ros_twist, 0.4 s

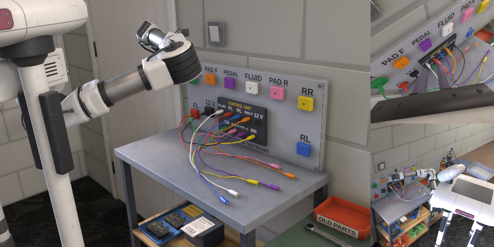R 776 -133 280, 47 -53 -71, -75 -66 0, 24. Camera -344 -784 572, 79 51 -34, 52 -85 -7

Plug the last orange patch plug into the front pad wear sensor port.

twist: {linear: {x: -0.145, y: -0.185, z: 0.000}, angular: {x: 0.00, y: 0.01, z: -0.66}}
gripper: {position: 0.024}
